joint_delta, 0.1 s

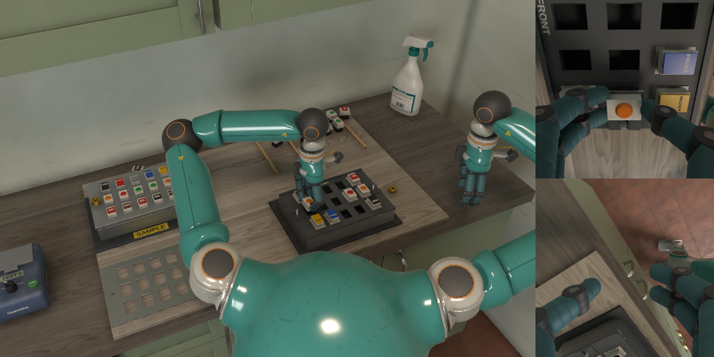R joints 137 99 -74 116 -59 108 53, 389 -308 1061, 0 0 -100, -100 -1 0, 45, tips 0 -31 145, 12 30 146, -12 31 147. L joints 134 57 -69 116 -64 96 -62, 383 57 1007, 1 0 -100, -90 -44 -1, 27, tips 0 22 145, 12 -22 147, -12 -22 147. Torso joints 367. Base. Camera -520 34 1880, 74 10 -66, 11 -99 -3

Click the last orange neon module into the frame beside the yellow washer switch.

R500500500500500500500501t500500500i500500500m500500500 L498500499502498498501485t500488496i500509497m500510497 B500500500
